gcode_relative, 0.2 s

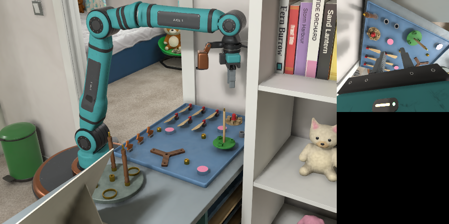R 765 75 1004, 0 -1 -100, 52 -86 1, 40. Camera 1266 -1148 1494, -49 76 -42, 85 52 -6

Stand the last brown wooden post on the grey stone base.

G91 G1 X24.6 Y45.5 Z-13.9 A0.0 B0.0 C7.1 S39.7
